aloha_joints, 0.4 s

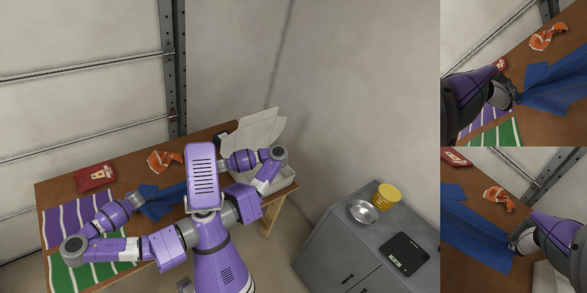R joints -12 114 36 143 57 -62 83, 421 -217 179, 0 0 -100, 100 -1 0, 0, tips 17 45 123, 22 58 126, 3 53 124, -12 50 122. L joints 138 72 -110 143 57 -73 76, 421 208 178, 0 0 -100, -100 1 0, 0, tips 17 -42 123, 22 -57 126, 5 -55 124, -12 -51 122. Torso joints 404. Base. Camera -402 301 1390, 58 -41 -70, -51 -86 8
[2.408, 1.259, -1.914, 2.489, 0.997, -1.279, 1.325, 0.00, 0.017, -0.042, 0.123, 0.022, -0.057, 0.126, 0.005, -0.055, 0.124, -0.012, -0.051, 0.122, -0.205, 1.983, 0.635, 2.492, 0.998, -1.085, 1.443, 0.00, 0.017, 0.045, 0.123, 0.022, 0.058, 0.126, 0.003, 0.053, 0.124, -0.012, 0.050, 0.122, 0.404, 0.000, 0.000, 0.000]

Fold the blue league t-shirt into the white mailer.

[2.531, 1.257, -1.823, 2.469, 1.204, -1.356, 1.250, 0.00, 0.021, -0.076, 0.104, 0.019, -0.033, 0.114, 0.005, -0.044, 0.119, -0.012, -0.051, 0.122, -0.044, 1.977, 0.687, 2.474, 1.232, -1.139, 1.322, 0.00, 0.021, 0.077, 0.103, 0.019, 0.033, 0.114, 0.004, 0.045, 0.120, -0.012, 0.050, 0.122, 0.405, 0.000, 0.000, 0.000]
